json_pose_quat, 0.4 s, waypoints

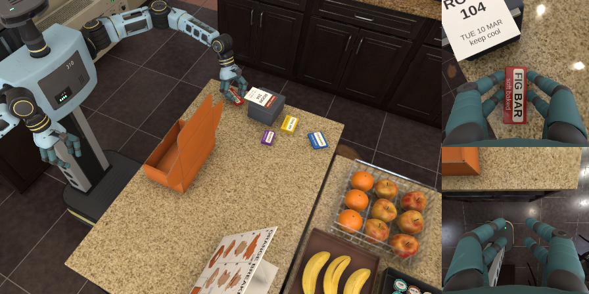R 349 -250 1058, 24 -1 -97, 0 -100 1, 30, tips 19 -23 131, 19 23 131, -19 22 131, -19 -23 131. L 631 375 903, 43 -26 -87, -52 -86 1, 33, tips 19 25 131, 19 -24 131, -19 -26 132, -19 26 132. Base. Camera 1046 -546 1883, -28 53 -80, 89 46 -1
{"right": {"position": [0.349, -0.250, 1.058], "rotation": [0.003, 0.992, -0.002, 0.122], "gripper": 0.030, "thumb": [0.019, -0.023, 0.131], "index": [0.019, 0.023, 0.131], "middle": [-0.019, 0.022, 0.131], "ring": [-0.019, -0.023, 0.131]}, "left": {"position": [0.631, 0.375, 0.903], "rotation": [0.072, 0.930, -0.259, 0.249], "gripper": 0.033, "thumb": [0.019, 0.025, 0.131], "index": [0.019, -0.024, 0.131], "middle": [-0.019, -0.026, 0.132], "ring": [-0.019, 0.026, 0.132]}, "base": [0.000, 0.000, 0.000]}

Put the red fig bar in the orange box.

{"right": {"position": [0.348, -0.250, 1.058], "middle": [-0.019, 0.023, 0.131]}, "left": {"position": [0.605, 0.302, 0.970], "rotation": [0.056, 0.945, -0.200, 0.253], "index": [0.019, -0.025, 0.131], "middle": [-0.019, -0.019, 0.130], "ring": [-0.019, 0.020, 0.130]}}
